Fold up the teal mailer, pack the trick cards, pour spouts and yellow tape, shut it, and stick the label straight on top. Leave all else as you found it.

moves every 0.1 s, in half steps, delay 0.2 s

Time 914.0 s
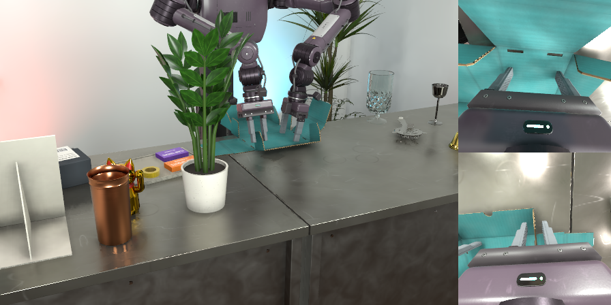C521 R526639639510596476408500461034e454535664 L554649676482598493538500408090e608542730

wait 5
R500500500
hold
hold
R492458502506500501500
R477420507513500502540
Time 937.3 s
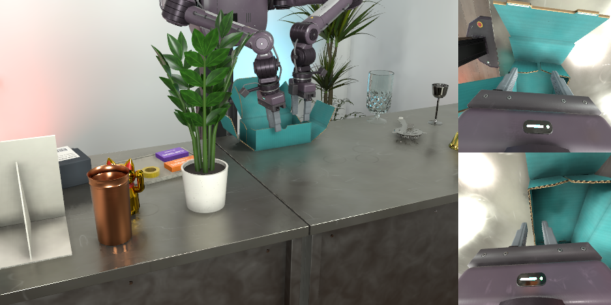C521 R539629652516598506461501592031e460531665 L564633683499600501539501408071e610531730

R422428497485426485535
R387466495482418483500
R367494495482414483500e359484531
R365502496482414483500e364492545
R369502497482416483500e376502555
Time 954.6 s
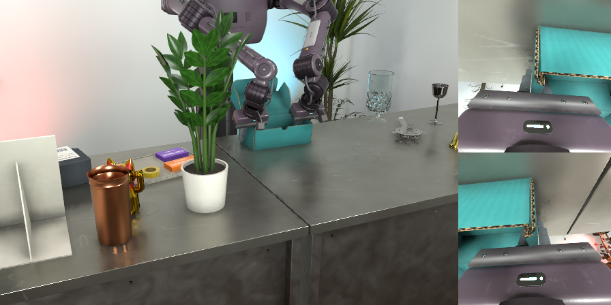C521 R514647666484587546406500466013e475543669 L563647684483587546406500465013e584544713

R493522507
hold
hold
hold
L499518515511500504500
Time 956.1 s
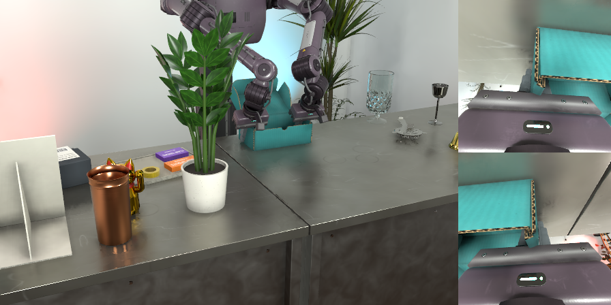C521 R515647666484587546406501466013e477545669 L563647684482587546407500464013e581545712

R491518506507498505487 L502516508507502503487
R491516508507498507500 L500514508
hold
hold
R494516509511498504500
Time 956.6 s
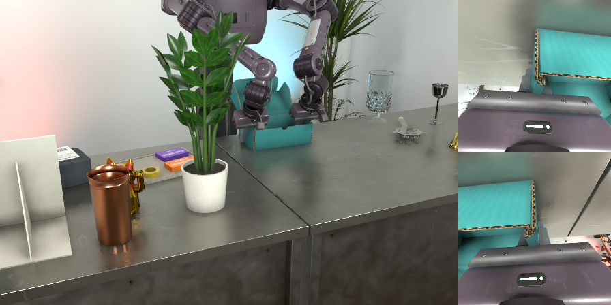C521 R515647665484588544406500466009e474543668 L564647683483588544406499465013e584543713

hold
hold
L494514511509500504500
hold
L494514511
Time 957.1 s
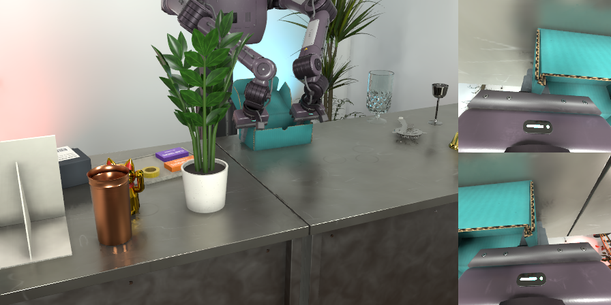C521 R515647665484588544406500466009e474543668 L564647683484588545406500465009e583543713

hold
R494516511511498504510 L494514511509500504510
R494516511511498504504 L494514511509498504504
hold
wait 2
L496514511509500504500
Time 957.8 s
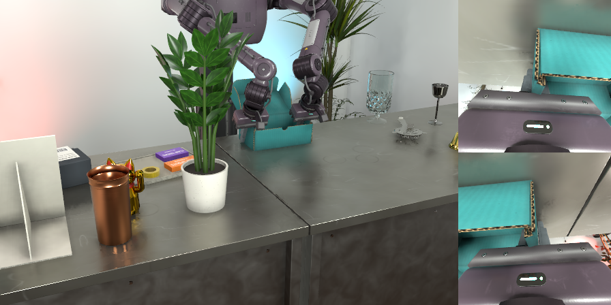C521 R515647665484588544406500466019e474543668 L564647683484588545406500465014e584543713

hold
R492518510 L496516511
R492520510 L496520511
R492524510 L496522513
R492526510 L498524513
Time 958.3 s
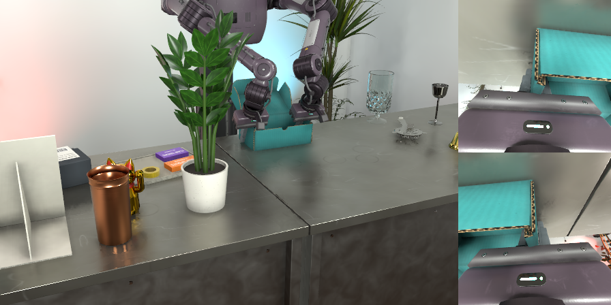C521 R515648665484588545406500466013e475543668 L564647683483588545406499465013e583544713

hold
R492524512
hold
hold
hold
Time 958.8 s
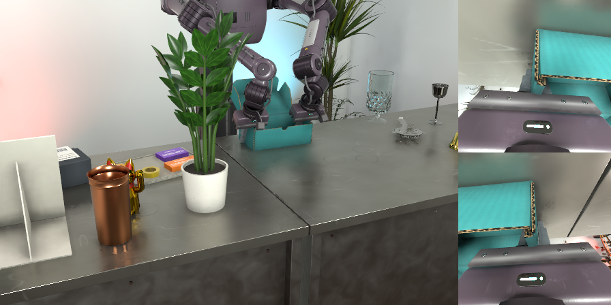C521 R515648665484589544406500466013e475544668 L564648683483588543406499465013e584544713

hold
hold
hold
R491524514516498507500 L497522515515502505500
R491526514518498507500 L497524515520502506500
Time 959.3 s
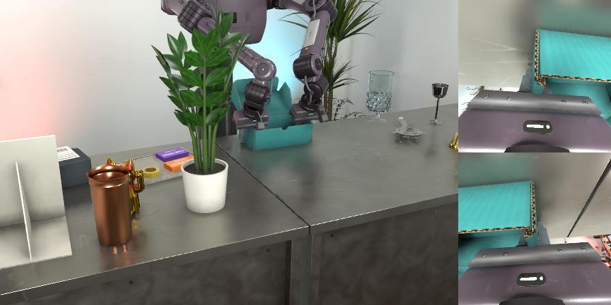C521 R515648665485589544406501466013e475544668 L564648683483589543406499465013e584544713

R491528514518498509500 L497526517520500506500
R489528516520498508500 L497526515520500506500
L497526517520502506500
R491530514
L499528516
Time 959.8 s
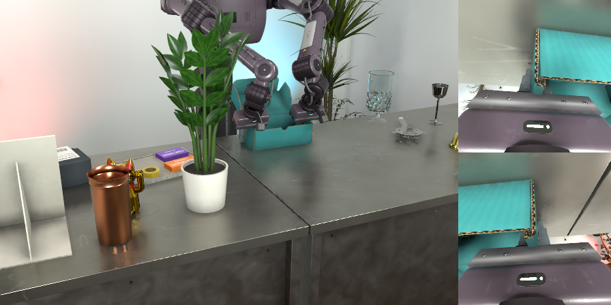C521 R515647666484587547406501466013e478545670 L563648683482587546407500464014e580546712

R491530514516498507500
hold
hold
R491520508511498506500 L499520516513502504500
R493510503505498505500 L501508514507502503500
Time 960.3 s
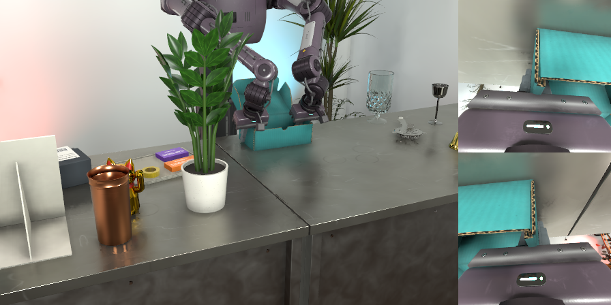C521 R515647666484587547406501466013e478545670 L563648683482587546407500464013e579546712

R494500501503498504500 L500496512507502503500
R494490501502498502500 L500488508504502501500
R493488507 L498488511
L496490513
R496496511
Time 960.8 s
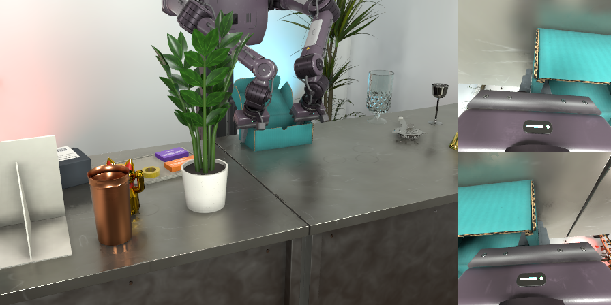C521 R515647663484588544406500465013e473542667 L564646682483588545406500465013e586542714

hold
hold
hold
R498502502 L499502506
L500502508
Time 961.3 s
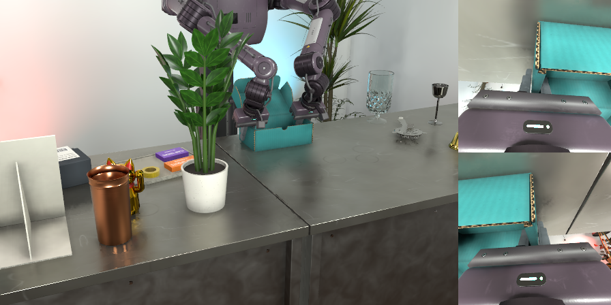C521 R515646665483587546406500465013e474542668 L564646683483587546406500465013e585542714

hold
hold
hold
L499500504
R499502504500500500513 L499500504500500500513
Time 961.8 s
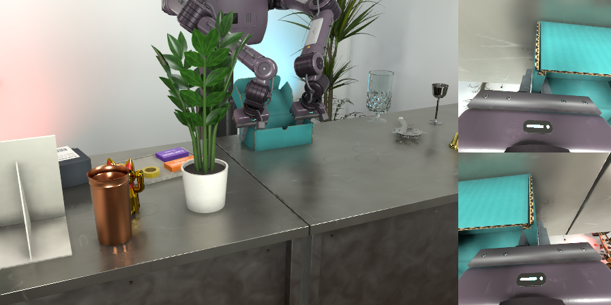C521 R515646665483587546406500465013e474542668 L564646683483587546406500465013e586542714

hold
hold
hold
L499500504
hold
hold
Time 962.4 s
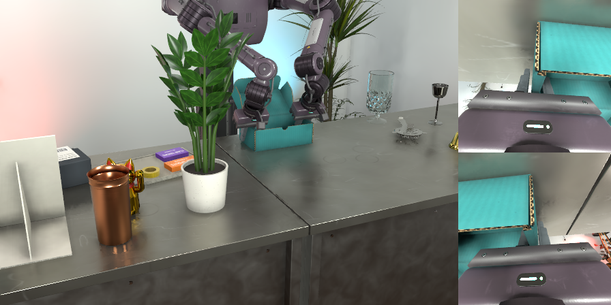C521 R515646665483587546406500465026e474542668 L564646683483587546406500465026e586542714

hold
R498488500491500498500 L500490502493500497500
R499470494478500494500 L503470495480500492500
R500456490469500490500 L506454491469500490500
R504452491467502488500 L504450489467500488500
R504454491468502490500 L502454489469502486500
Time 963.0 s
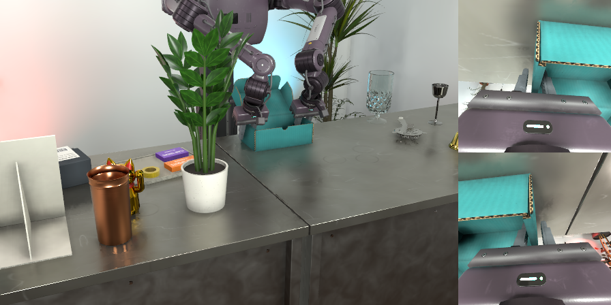C521 R515642663486592536406500465026e464536665 L565642682486592537406500465026e596535719

R504458491469498496500 L502460489470502483500
R506462491467498500500 L502464487472502481500
R506464491467498500500 L502464489473502479500
R503472495473498499500 L501472494480500483500
L500486500
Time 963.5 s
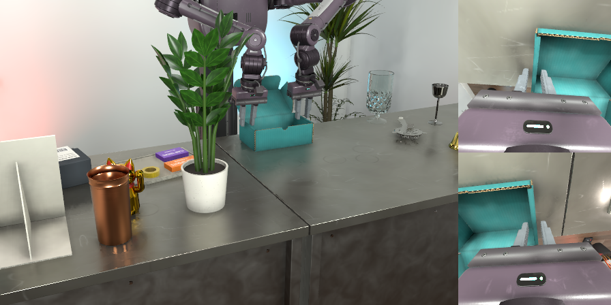C521 R516630660492600506406494466026e456527665 L566630679502600509406505466026e604525725

hold
R500500500
hold
L498500502
hold
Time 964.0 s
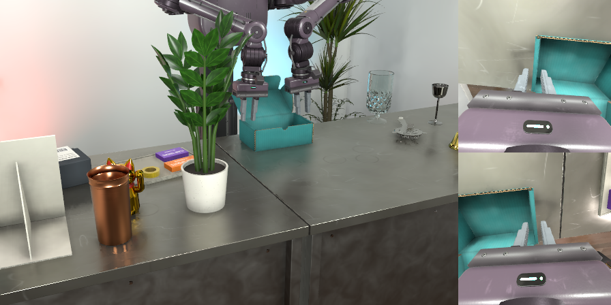C521 R517628660492600497406492466026e456525665 L566628678508600503406508466026e604524725

R499496504
hold
hold
R498500502
hold
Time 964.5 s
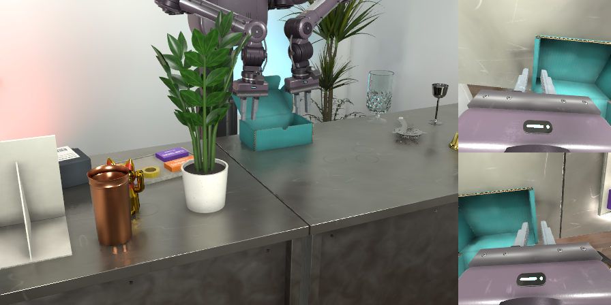C521 R517628660492600497407492465026e456525665 L566628678508600503406508466026e604524725

hold
R500502502497500507500 L496502503501500494500
R502506502496500511474 L494506503502498489474
L496504503502498491500
R500500502498500502500
hold
L498498502
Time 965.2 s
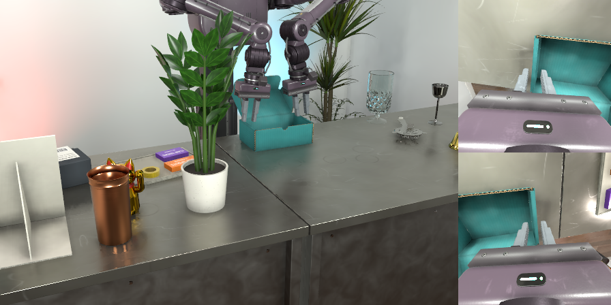C521 R517629660487599496407487466026e461526665 L565629678513599505407514465026e600525722

hold
hold
hold
hold
hold
hold
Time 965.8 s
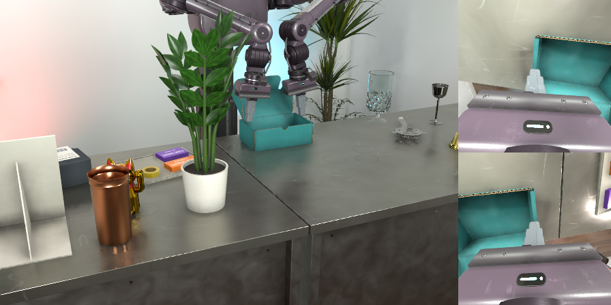C521 R517629660487599495407486466000e461526665 L565629678513599505407514465000e600525722

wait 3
R498510502 L498508502
R498520502 L498518502
R498522502 L500522502
R498520502 L500520502
R498528502 L500524502
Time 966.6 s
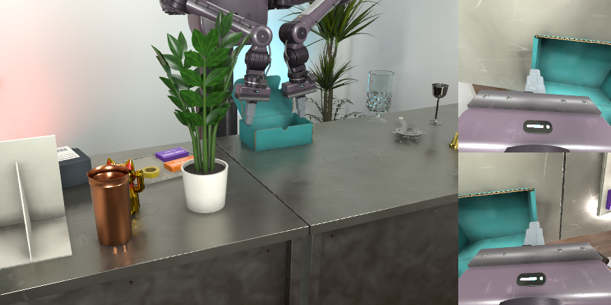C521 R517631660487599495407486466000e462527665 L565631678513599505407514465000e600526722

R498534502 L502530502
R496534503 L502530502
L502530502
hold
hold
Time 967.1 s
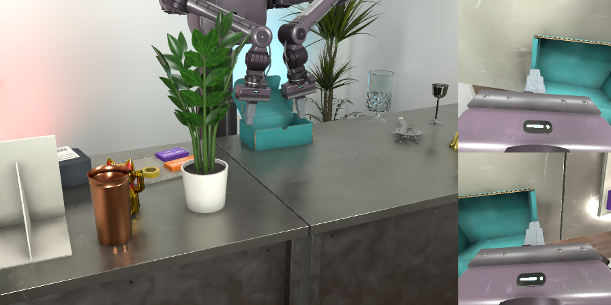C521 R518631660487599494407486466000e463528665 L565632678514599504407514465000e598527721

R492492500504502499500 L503494504499486506527
R481456496504510497540e472460501 L509460506498466513540
R448438475499536494540 L534434518496438519540
R406444467497562493540 L556428538493414526540e594484596
R380468458496576491540 L577446550491402528540e599502623
